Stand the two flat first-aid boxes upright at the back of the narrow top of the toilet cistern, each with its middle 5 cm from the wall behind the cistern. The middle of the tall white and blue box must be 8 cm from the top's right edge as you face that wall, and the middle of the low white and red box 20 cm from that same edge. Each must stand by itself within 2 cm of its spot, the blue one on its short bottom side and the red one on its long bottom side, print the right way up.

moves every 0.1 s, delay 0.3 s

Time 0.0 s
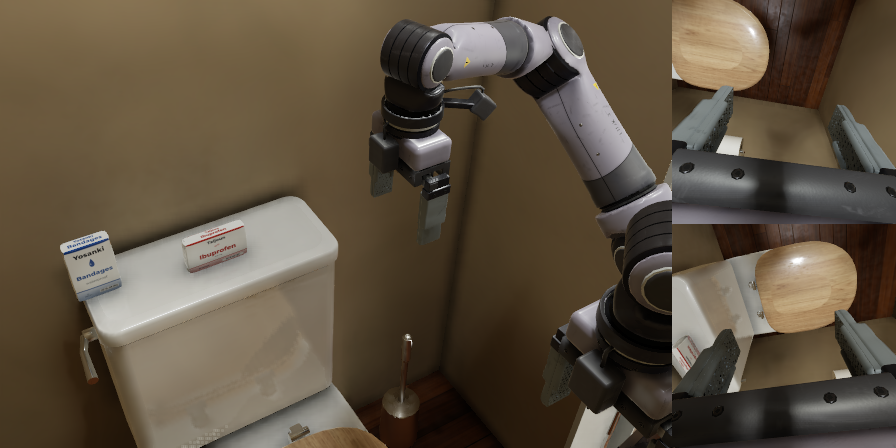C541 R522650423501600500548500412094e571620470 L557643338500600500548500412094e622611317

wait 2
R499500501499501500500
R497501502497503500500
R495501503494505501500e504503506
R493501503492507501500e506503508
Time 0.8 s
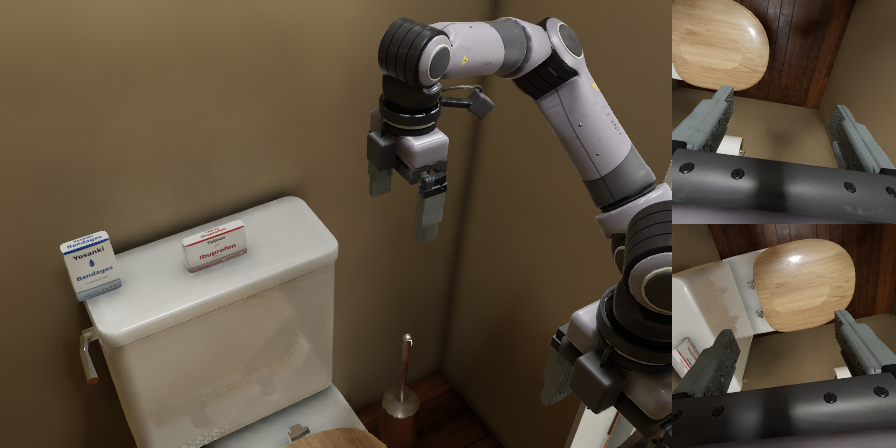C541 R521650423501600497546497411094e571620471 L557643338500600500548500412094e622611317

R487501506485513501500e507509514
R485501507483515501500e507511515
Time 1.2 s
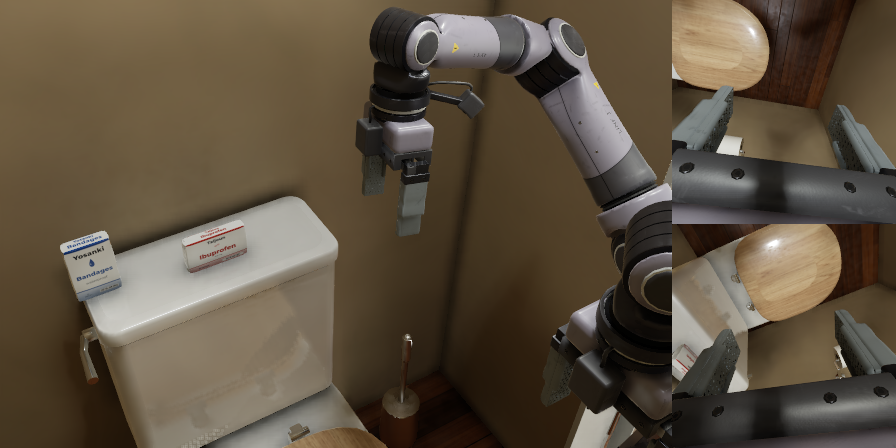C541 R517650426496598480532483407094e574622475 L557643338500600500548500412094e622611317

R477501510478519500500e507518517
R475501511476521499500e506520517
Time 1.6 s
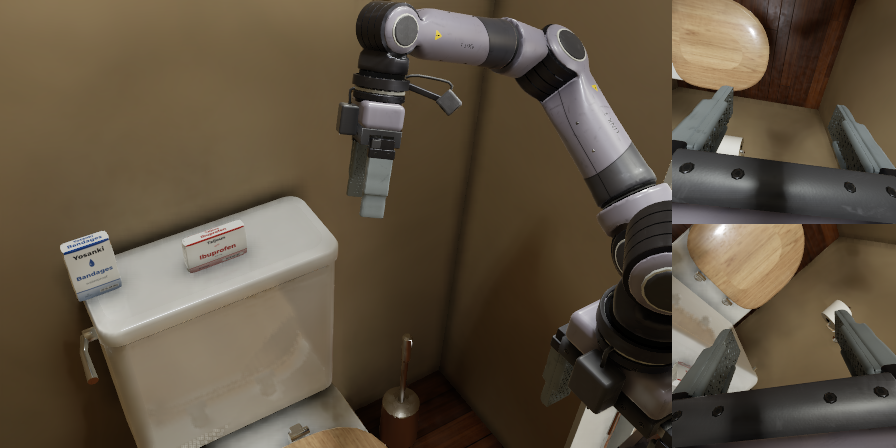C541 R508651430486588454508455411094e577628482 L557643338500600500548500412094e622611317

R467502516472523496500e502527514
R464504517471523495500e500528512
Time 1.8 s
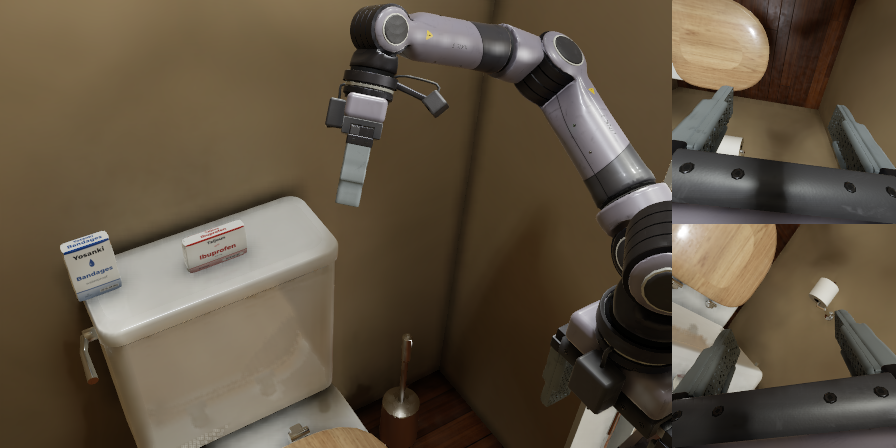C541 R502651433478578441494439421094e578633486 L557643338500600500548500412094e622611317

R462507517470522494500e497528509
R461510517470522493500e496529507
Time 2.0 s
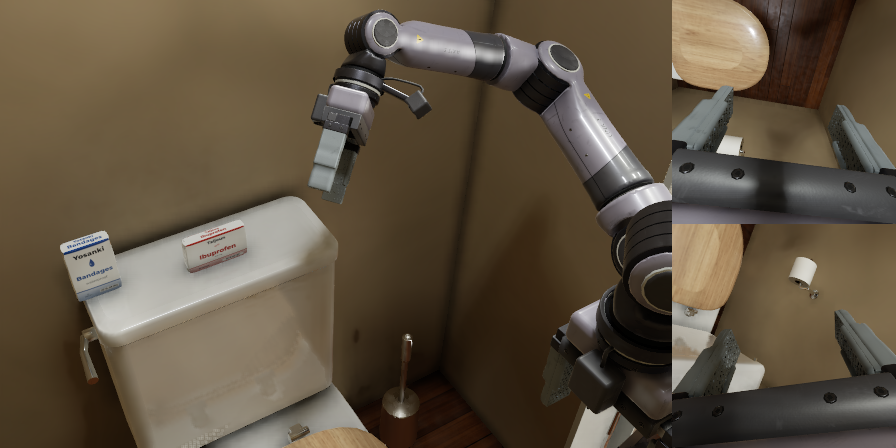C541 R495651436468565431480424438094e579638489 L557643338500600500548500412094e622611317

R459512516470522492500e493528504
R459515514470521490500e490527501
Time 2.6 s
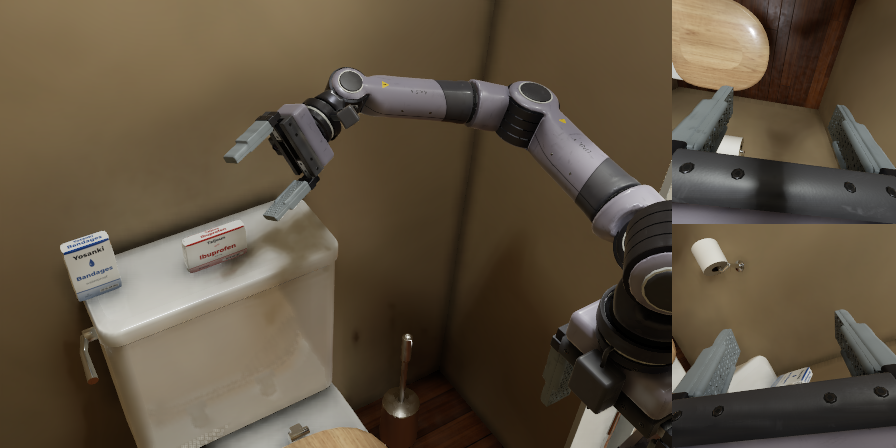C541 R469659448437521426452414516094e576657493 L557643338500600500548500412094e622611317

R463526498477517487500
R466525495479516487500e481511487 Le500499500
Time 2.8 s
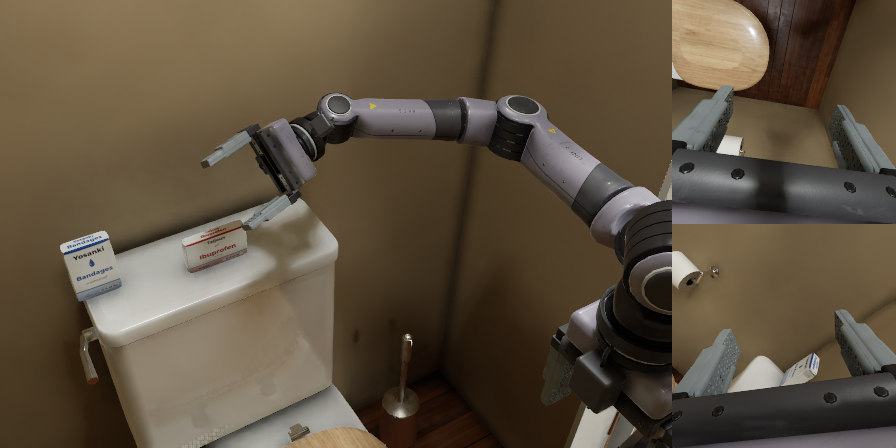C541 R460664450427512432449425542094e573663493 L557643338500600500548500412094e622611317

R468523493481516488500e481505486
R467522491480518488500e478504483
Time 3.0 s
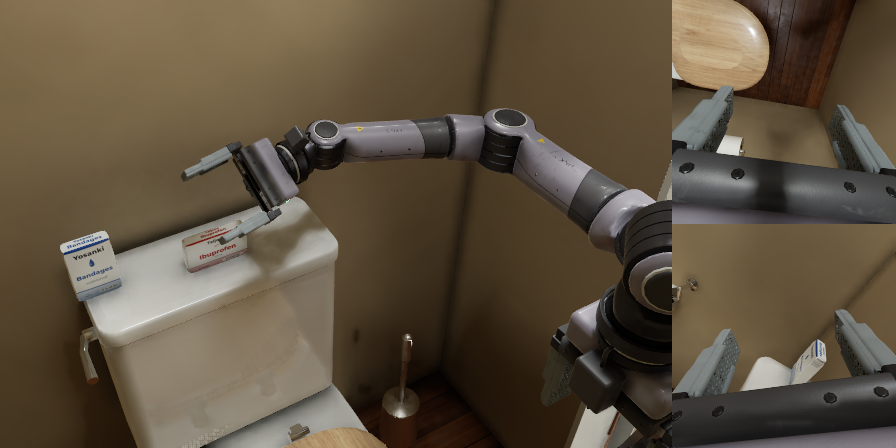C541 R452670450419507441450439561094e569667490 L557643338500600500548500412094e622611317

R472521489484516489500e479502483
R478517492487514491500
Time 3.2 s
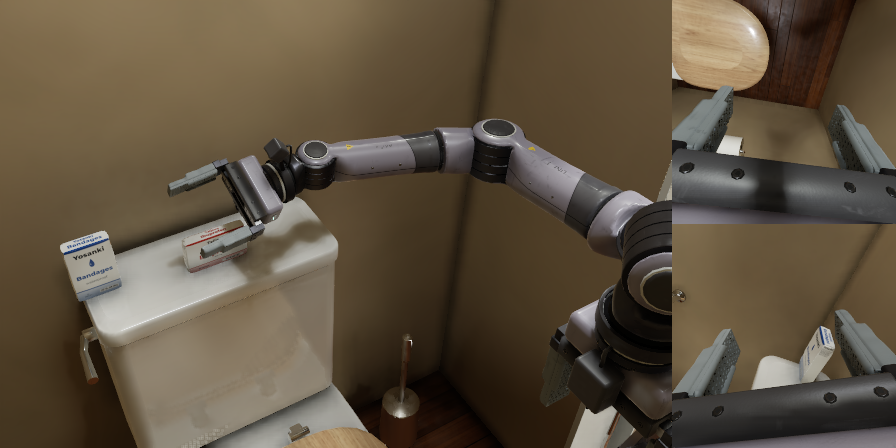C541 R446675449414506449453452574094e565670488 L557643338500600500548500412094e622611317

R481511492489514493500
R483508494491514493500e485491485
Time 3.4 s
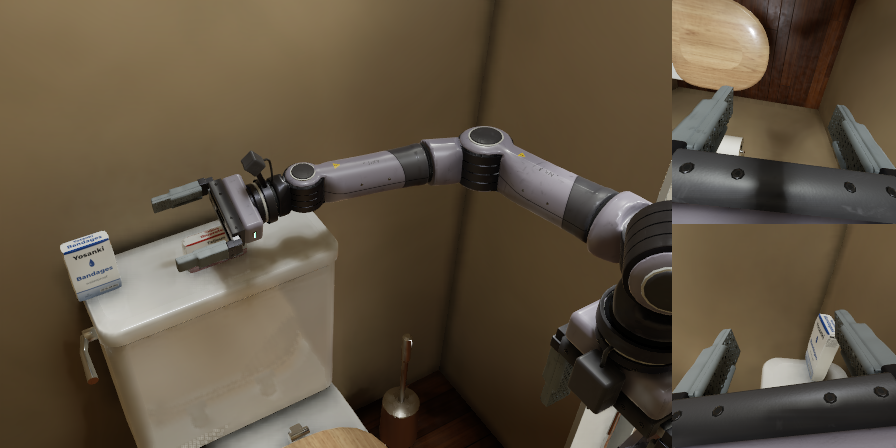C541 R438680447409508460460469586094e560671484 L557643338500600500548500412094e622611317

R485503496492513494500e486493486
R488503497494512495500e488491485 Le500500501
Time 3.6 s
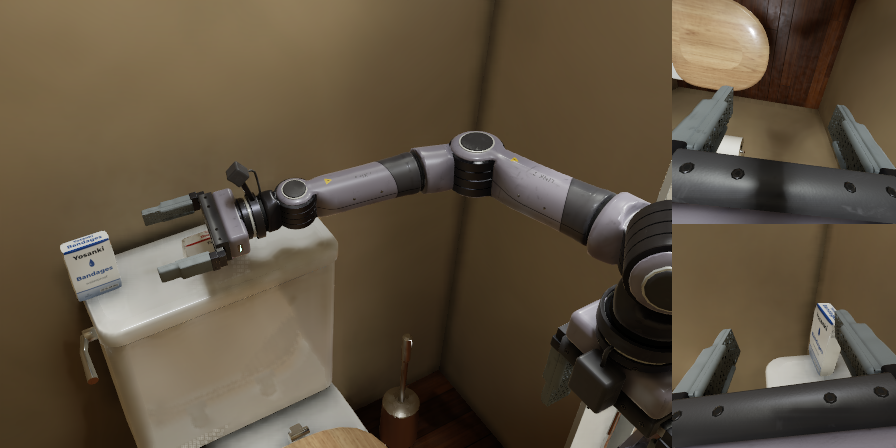C541 R434683445405510469468480593094e556671480 L557643338500600500548500412094e622611317

R490498499495512497500e490489486
R492494501495511499500e492490488
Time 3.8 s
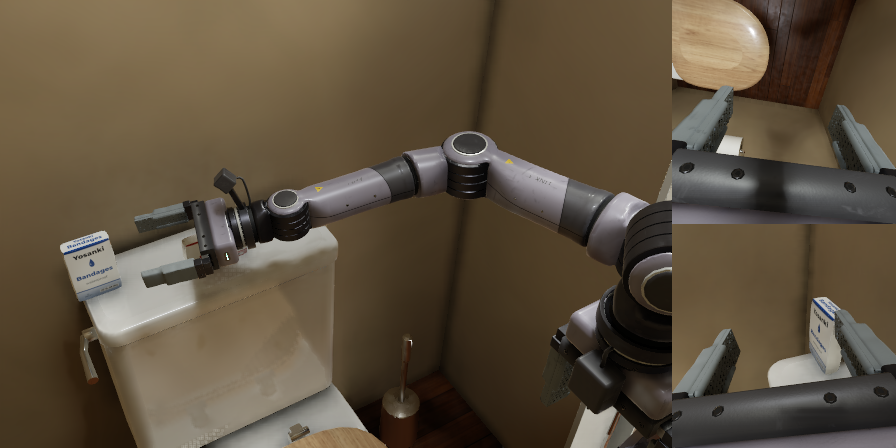C541 R430684444403512479477488597094e553669477 L557643338500600500548500412094e622611317

R494493503496510499500e492490489
R495492504497510499500e494489490
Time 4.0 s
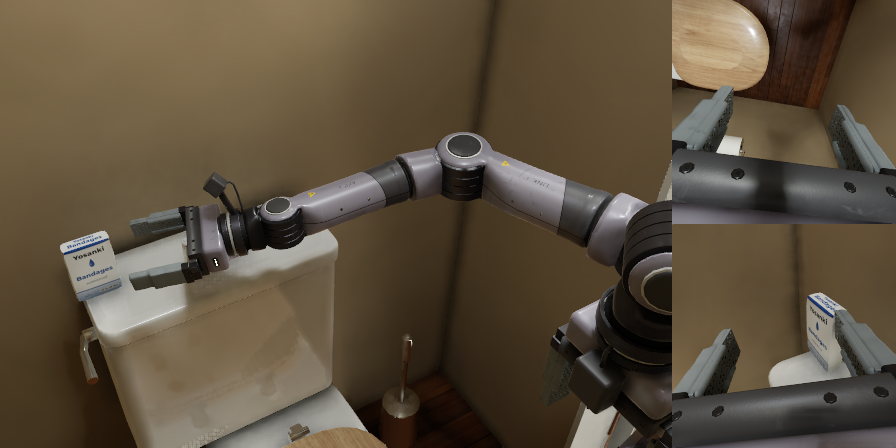C541 R427685443402514487486492599094e550667473 L557643338500600500548500412094e622611317

R496492504498509500500e495491491
R498493504499507501500e496492493
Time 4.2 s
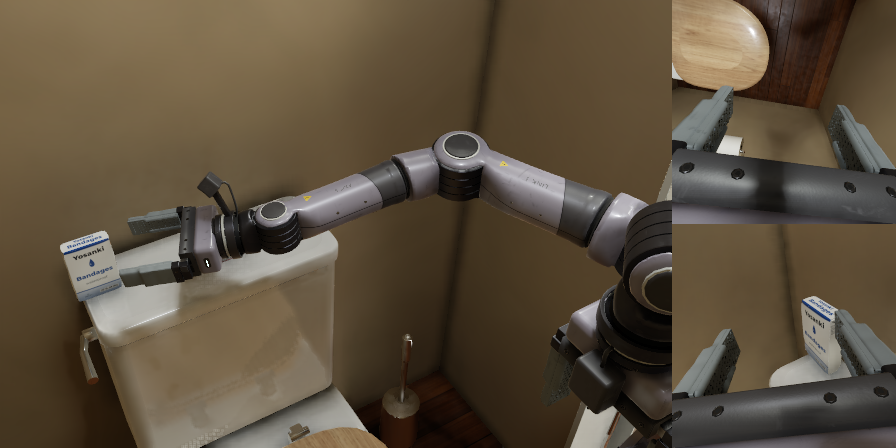C541 R426683444401515495494496600094e548665471 L557643338500600500548500412094e622611318

R499494504499505500500e498494496
R499493503499504500500e498494496
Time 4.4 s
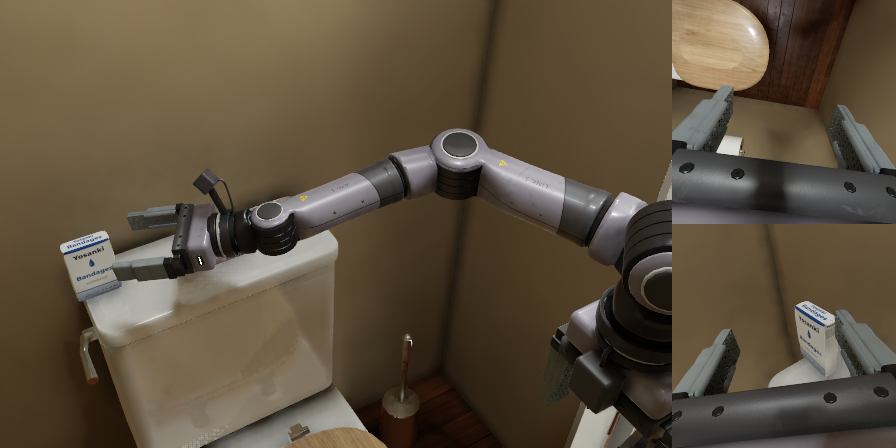C541 R425681445401515502502498600094e547663468 L557643338500600500548500412094e622611318

R499496503
R499499501500501500500
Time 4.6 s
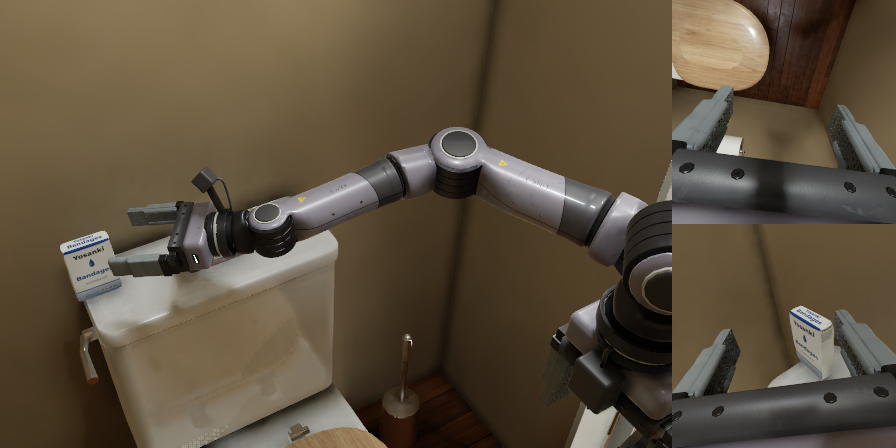C541 R425680446401514507507499600094e546661467 L557643338500600500548500412094e622611318

hold
hold
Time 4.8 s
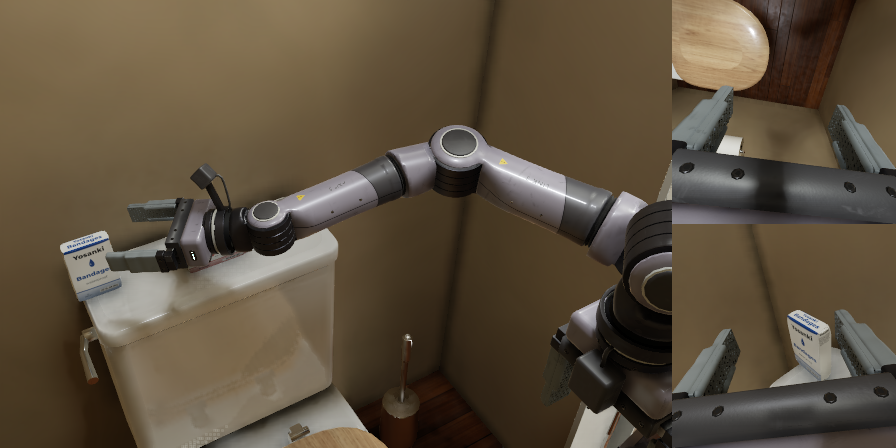C541 R424678446401514509509500600094e545660466 L557643338500600500548500412094e622611318

hold
R500502500 L500502500
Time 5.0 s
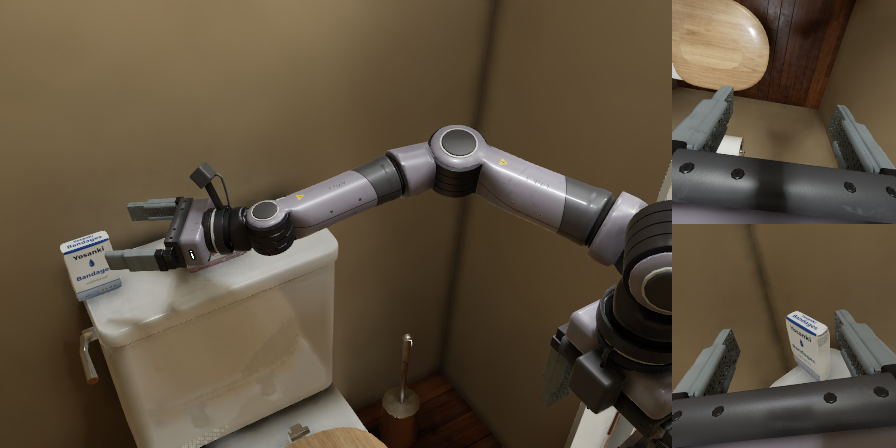C541 R424678446402514510510500600094e545659466 L557643338500600500548500412094e622611318

R500508500e500508500 L500508500e500508499
R500516500e500516500 L500516500e500517499
R500522500e500521500 L500522500e500521499
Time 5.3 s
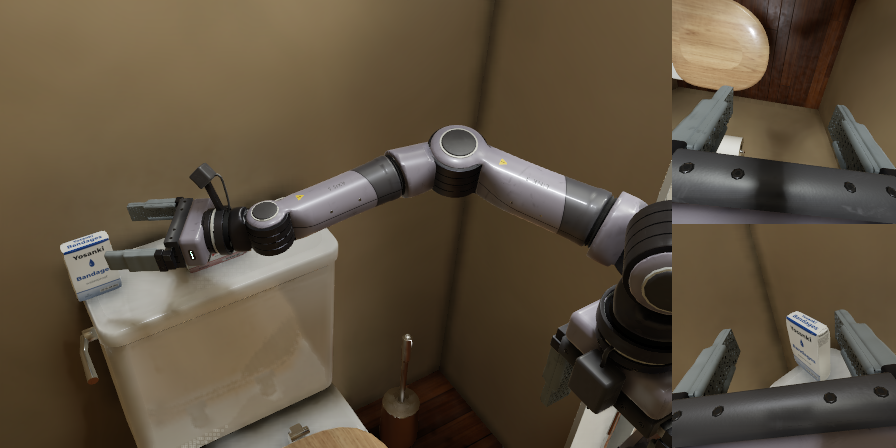C541 R424678446402514510510500600094e545659466 L557643338500600500548500412094e622611318

R500521500e500521500 L500522500e500521499
R500517500e500519500 L500517500e499521501
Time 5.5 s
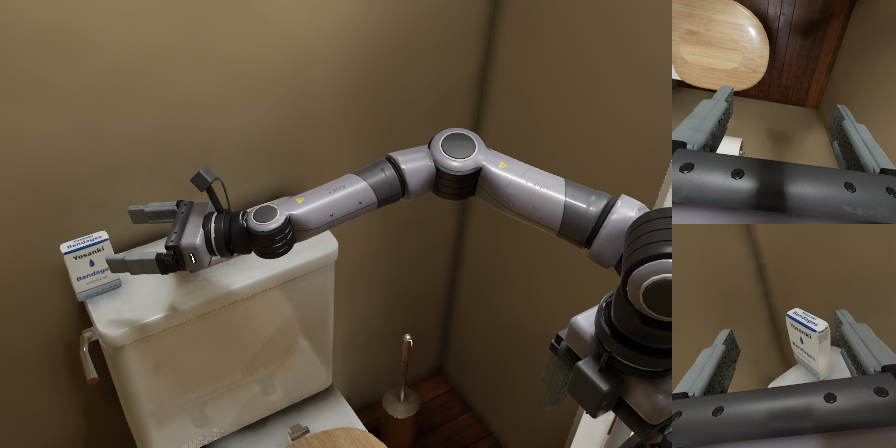C541 R424681446402514510510500600094e545661466 L557646338500600500548500412094e622612317

R500509500 L500509500e499513502
hold
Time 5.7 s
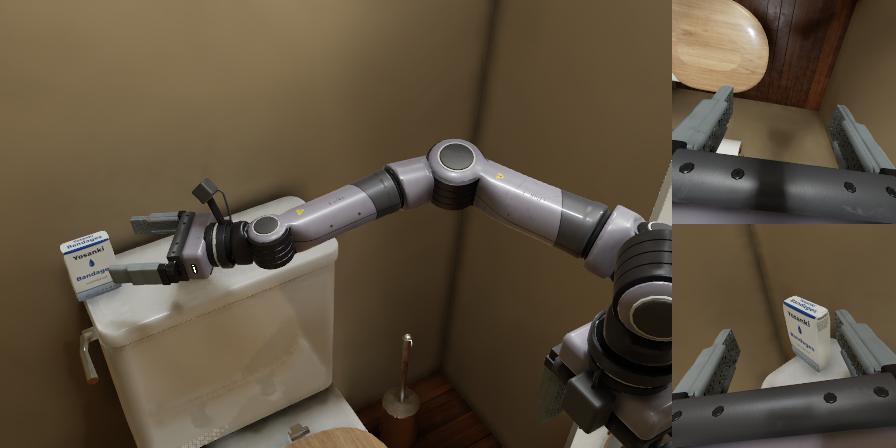C541 R424686446402515510510500600094e545665466 L557651338500600500548500412094e622616317

hold
hold
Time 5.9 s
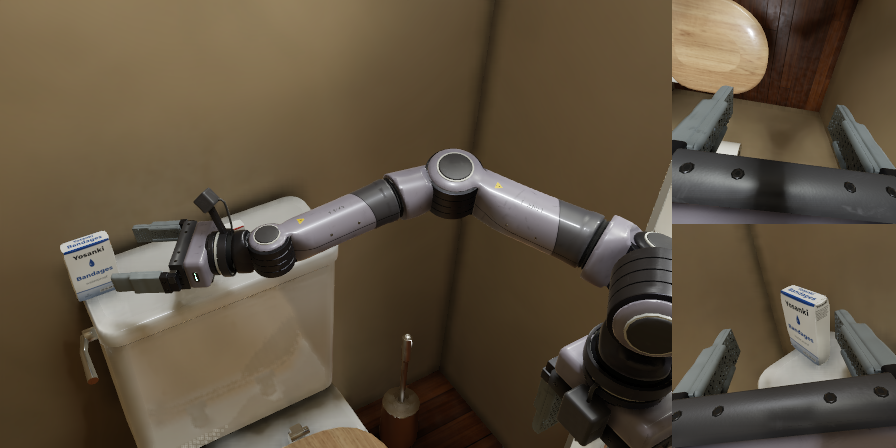C541 R424689446402515510510500600094e545670466 L557654338500600500548500412094e622621317

hold
R497501506500500500461
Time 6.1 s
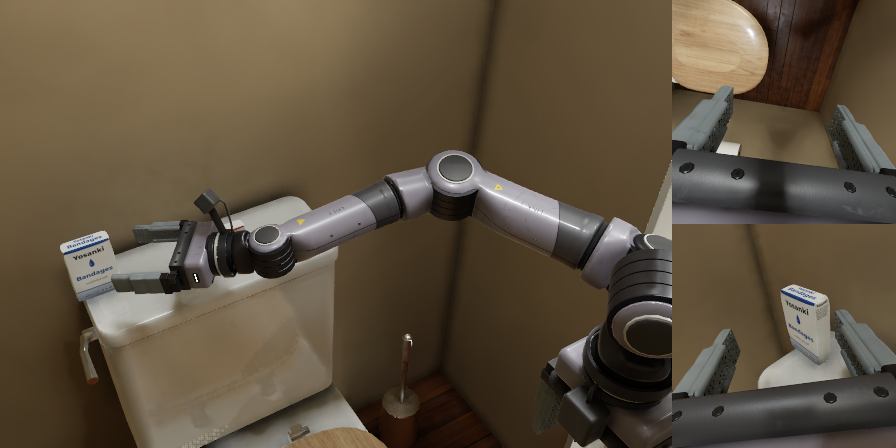C541 R424689446402514510510500600094e545670466 L557654338500600500548500412094e622622317

R492502512
R486505515
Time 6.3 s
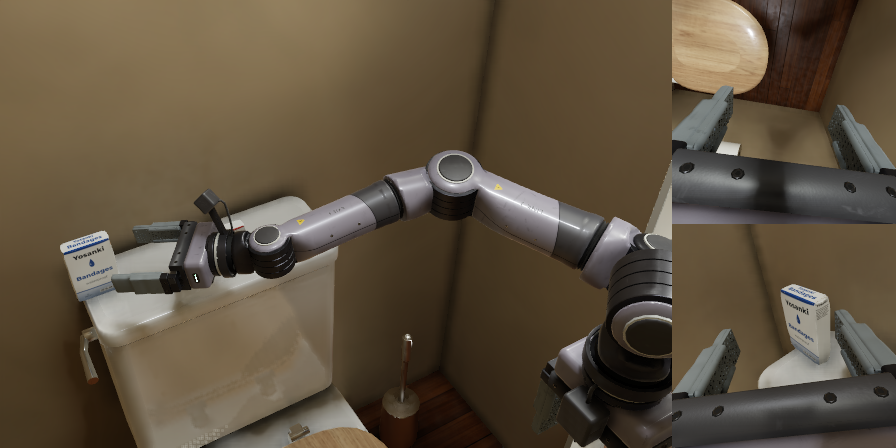C541 R424689446402514510510500600094e545670466 L557654338500600500548500412094e622622317

R483506515
R485505515
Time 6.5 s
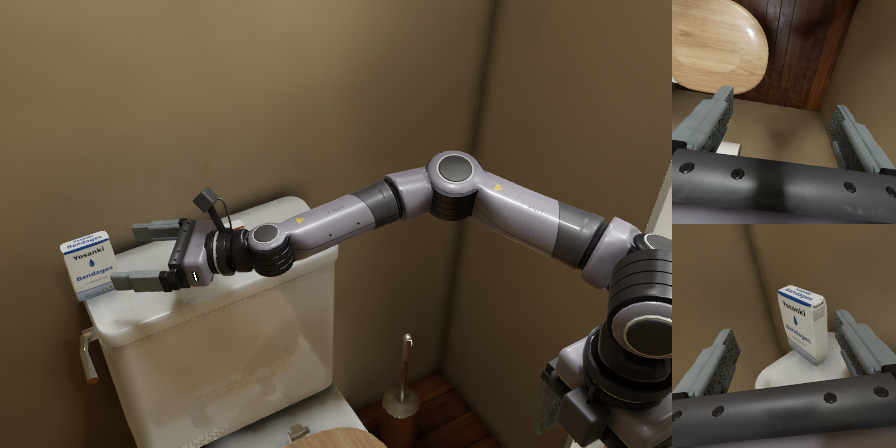C541 R423689448402514510510500600094e545670466 L557654338500600500548500412094e622622317

R488504513499500499500
R489505509
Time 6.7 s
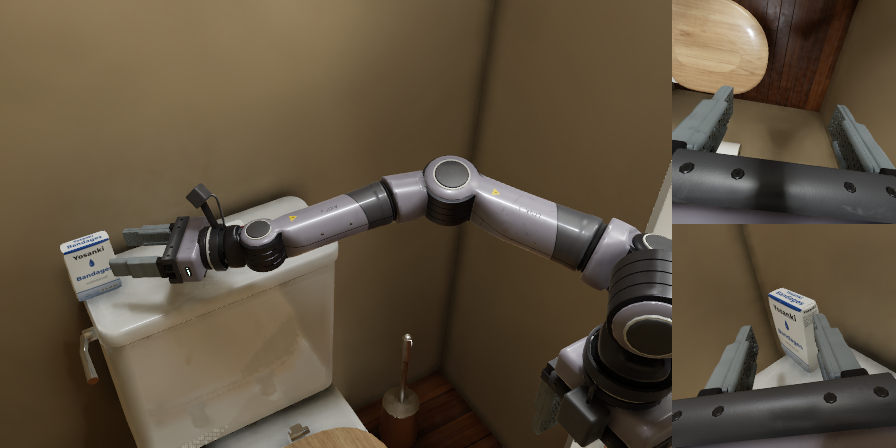C541 R420691451402514510510500600055e544671464 L557654338500600500548500412094e622622317

R488508506500501499500
R488514506500501498500
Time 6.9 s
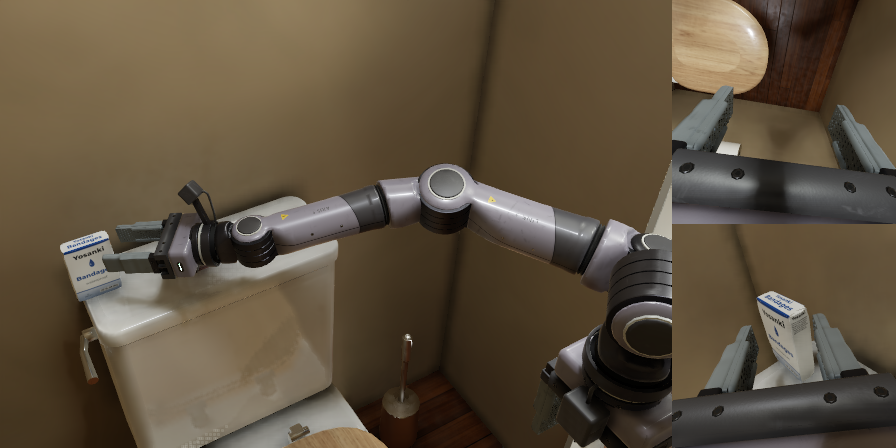C541 R417692455402515510510500600055e542672460 L557654338500600500548500412094e622622317

R489506503
R493497499500500501500
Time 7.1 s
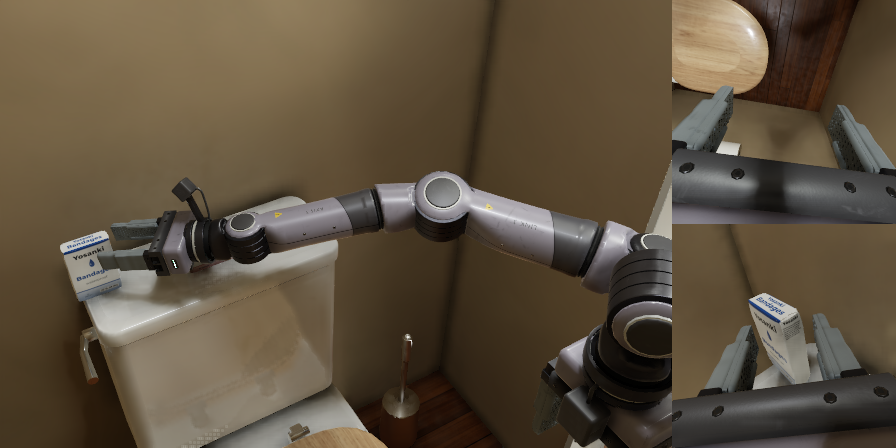C541 R414693456402515510510501600055e540673457 L557654338500600500548500412094e622622317

hold
R500500501
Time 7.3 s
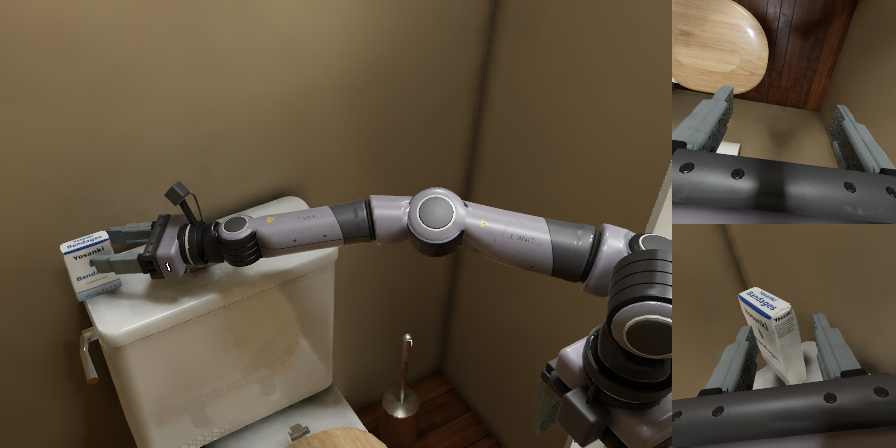C541 R412696458402517510510500599055e538676450 L557654338500600500548500412094e622622317

hold
R500500500500500500497
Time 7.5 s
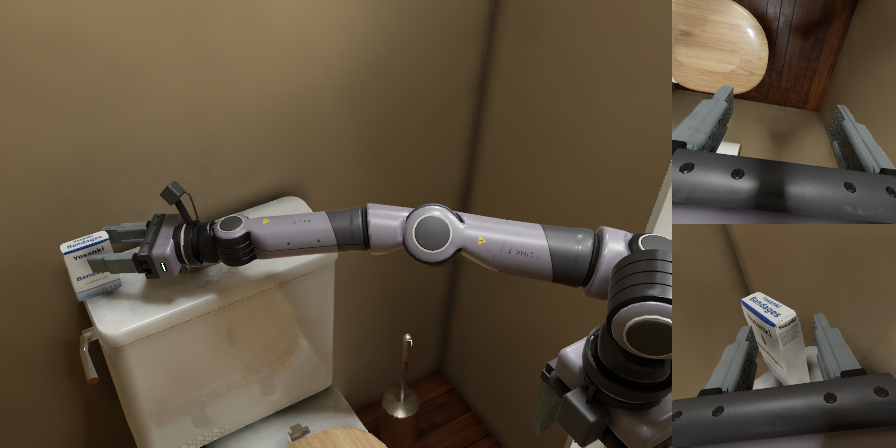C541 R411694457402515510510500600055e536677444 L557654338500600500548500412094e622622317

hold
hold
R500500500500500500497
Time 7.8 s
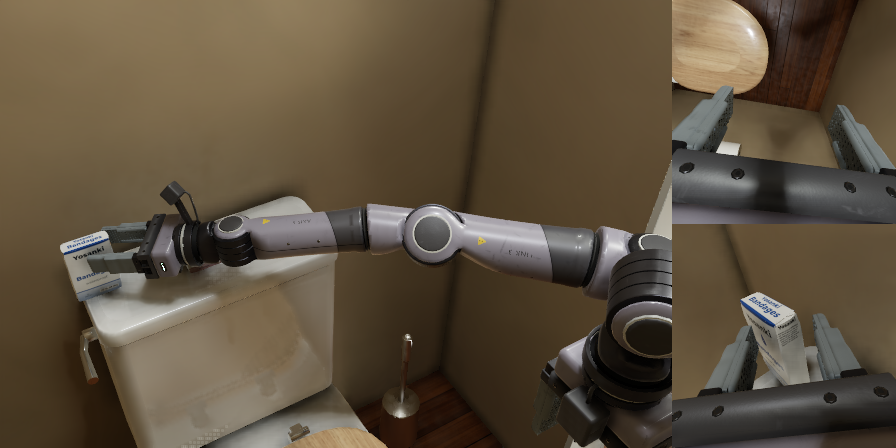C541 R411694457402516510510500600055e536677444 L557654338500600500548500412094e622622317

R500500500500500500497
R500500500500500500497
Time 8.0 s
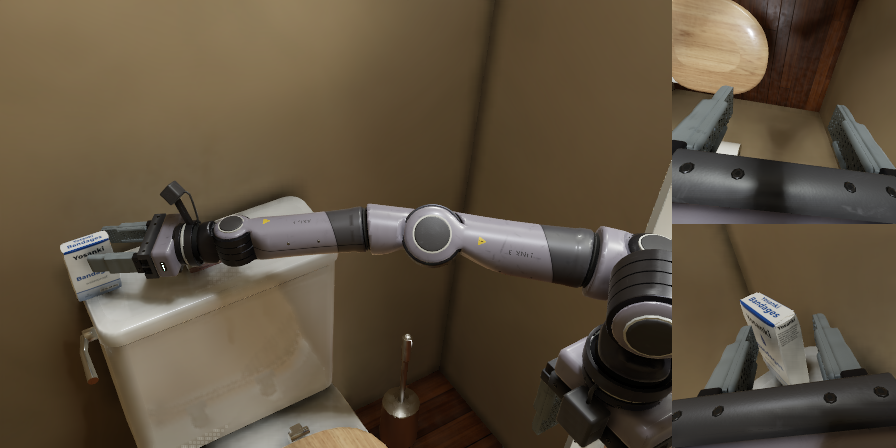C541 R411694457402516510510500600054e536677444 L557654338500600500548500412094e622622317

R500500500500500500497
R500500500500500500497
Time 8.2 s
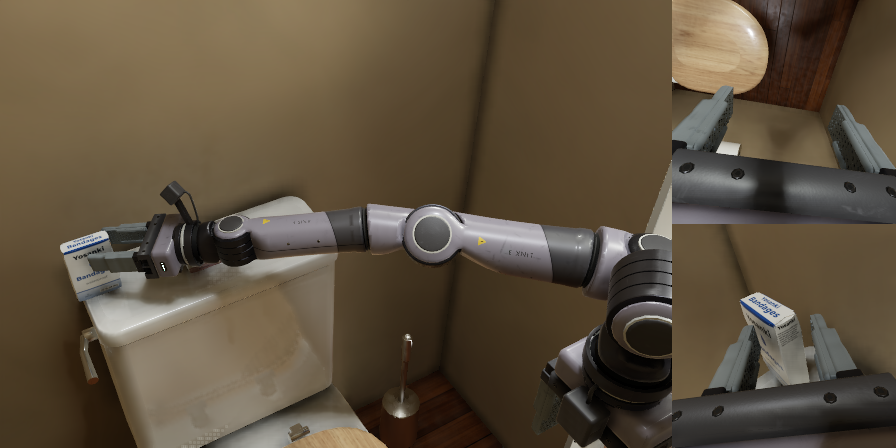C541 R411694457402516510510500600051e536677444 L557654338500600500548500412094e622622317

R500500500500500500497
R500500500500500500497
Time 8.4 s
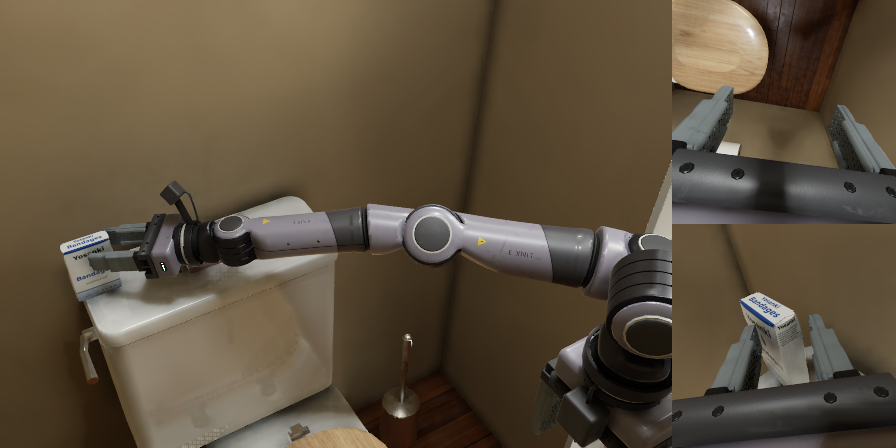C541 R411694457402516510510500600048e536677444 L557654338500600500548500412094e622622317

R500500500500500500497
R500500500500500500497
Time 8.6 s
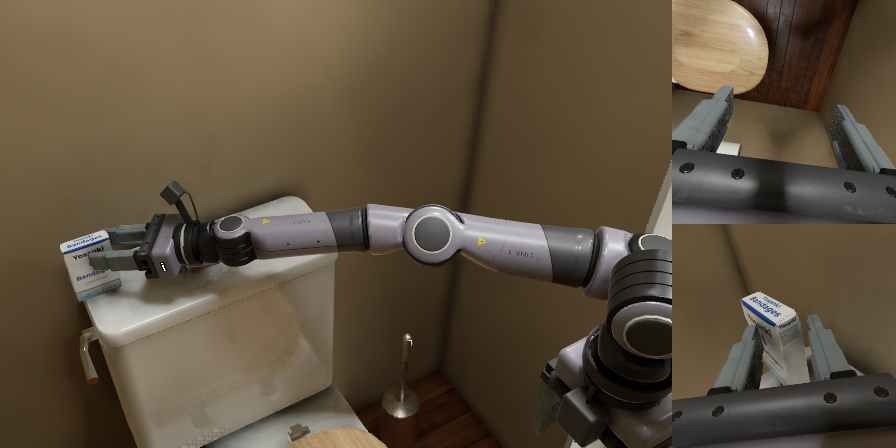C541 R411694457402516510510500600045e536677444 L557654338500600500548500412094e622622317

R500500500500500500497
R500500500500500500497
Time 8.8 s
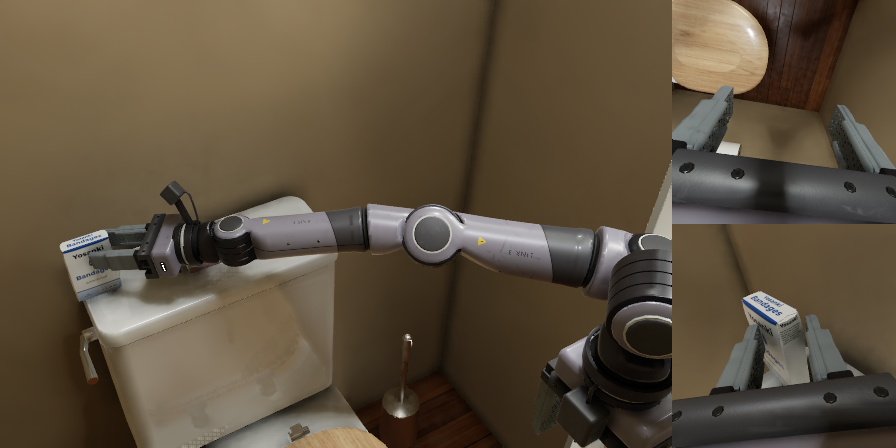C541 R411694457402516510510500600042e536677444 L557654338500600500548500412094e622622317

R500500500500500500497
R500500500500500500497
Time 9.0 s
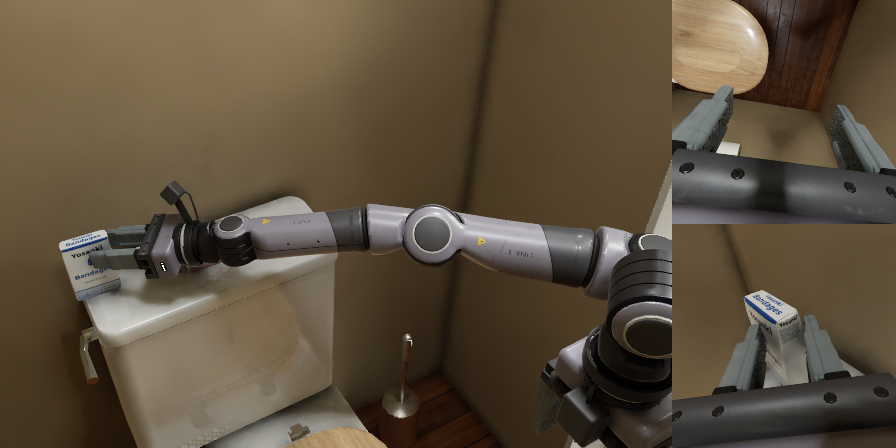C541 R411694457402516510510500600039e536677444 L557654338500600500548500412094e622622317

R500500500500500500497
R500500501500500500497
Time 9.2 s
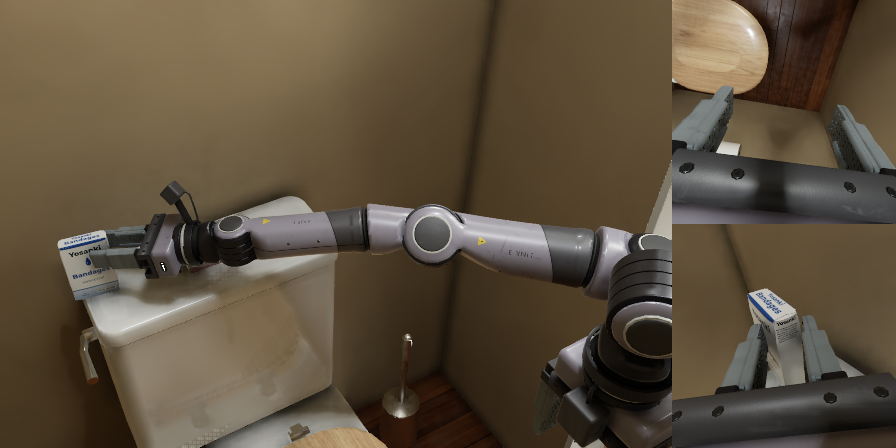C541 R411694457402516510510500600036e536677444 L557654338500600500548500412094e622622317

R500500501500500500497
R500500500500500500497
